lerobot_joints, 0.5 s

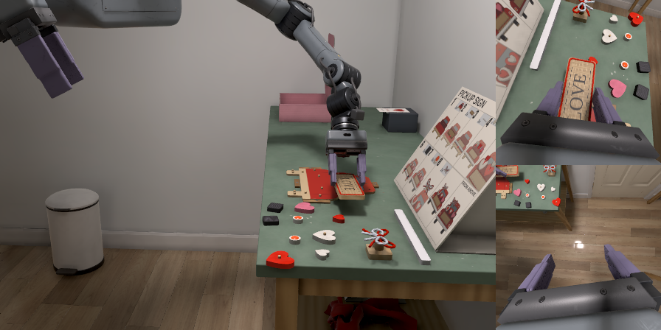R joints 44 111 -45 133 -54 16 -99, 353 -401 361, 32 30 -90, 70 -71 1, 94. L joints 39 59 -73 92 -29 0 -131, 490 251 63, 35 -53 -77, -83 -55 0, 57. Torso joints 688. Camera 953 -817 456, -55 78 -30, 82 58 0
{"right_j1.pos": 44.2, "right_j2.pos": 110.7, "right_j3.pos": -45.1, "right_j4.pos": 133.2, "right_j5.pos": -54.2, "right_j6.pos": 16.2, "right_j7.pos": -99.1, "right_grip.pos": 100, "left_j1.pos": 38.6, "left_j2.pos": 59.5, "left_j3.pos": -72.6, "left_j4.pos": 92.2, "left_j5.pos": -29.4, "left_j6.pos": 0.4, "left_j7.pos": -131.1, "left_grip.pos": 61, "t1.pos": 688.3}

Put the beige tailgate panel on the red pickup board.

{"right_j1.pos": 44.1, "right_j2.pos": 110.7, "right_j3.pos": -45.1, "right_j4.pos": 133.2, "right_j5.pos": -54.3, "right_j6.pos": 16.1, "right_j7.pos": -99.1, "right_grip.pos": 100, "left_j1.pos": 29.4, "left_j2.pos": 73.9, "left_j3.pos": -73.9, "left_j4.pos": 101.1, "left_j5.pos": -20.2, "left_j6.pos": 6.1, "left_j7.pos": -134.9, "left_grip.pos": 49, "t1.pos": 688.3}
